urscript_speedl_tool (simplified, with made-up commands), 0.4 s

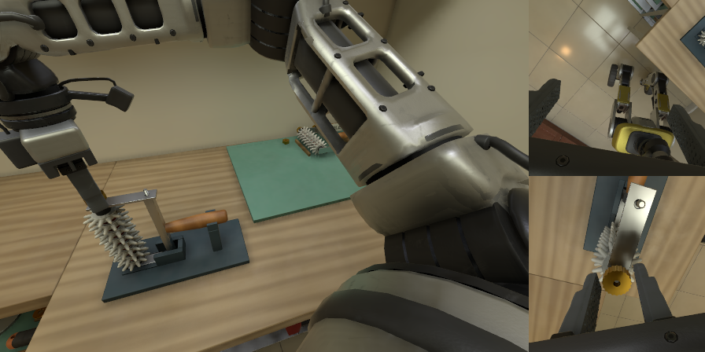R -259 215 238, 0 100 0, 71 0 -70, 35. L -396 -30 -27, 0 100 0, 70 0 72, 110. Base. Head -46 37. Camera 1270, 0 60 80, 100 0 0

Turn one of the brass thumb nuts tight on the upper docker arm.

right: speedl(in_tool([0.000, 0.000, 0.000, -0.01, 0.01, -1.19]), a=5)
right: rq_move(174)
left: speedl(in_tool([0.000, 0.000, 0.000, 0.00, 0.00, 0.00]), a=5)
left: rq_move(0)
set_base([0.000, 0.000, 0.000])
set_head([0.00, 0.00])
